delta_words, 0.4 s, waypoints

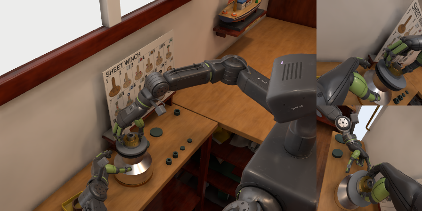R -100 805 865, 1 100 1, -95 1 -30, 46, tips 16 14 125, 24 74 125, 6 75 125, -10 43 56, -22 42 51. L -144 872 816, 62 42 66, 73 -2 -68, 88, tips 15 4 124, 24 -98 125, 6 -99 125, -10 -40 66, -22 -39 59. Base. Camera 979, 0 61 79, 100 0 0

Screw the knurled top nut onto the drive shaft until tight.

R left 2 away 2 cw 9 close 15t501532492i499485497m500489497r500500500l501499500 L right 0 open 1t500501500i500499500m500500500r500500500l501500500 B500500500
